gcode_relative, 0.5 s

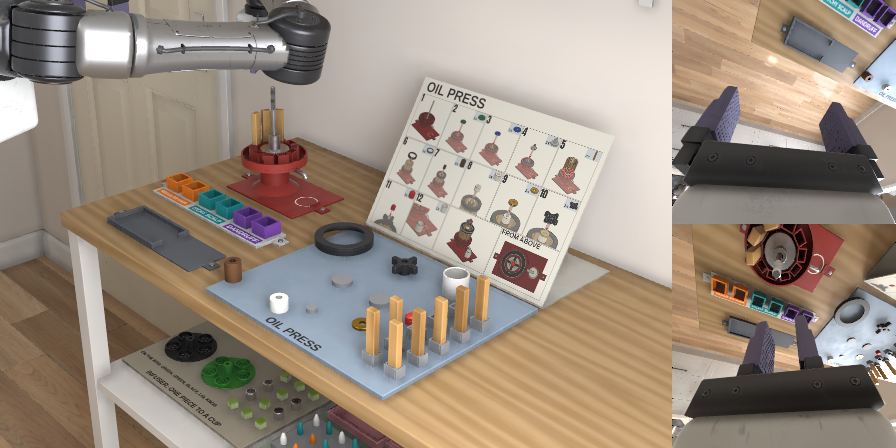R 593 -244 279, 1 0 -100, 24 -97 0, 27. L 378 -30 387, 0 0 -100, -12 -99 0, 94. Base. Camera -989 -1202 837, 80 41 -44, 46 -89 1

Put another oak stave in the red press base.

T1 G91 G1 X-78.7 Y-89.5 Z-26.2 A0.0 B0.2 C10.7 S26.8
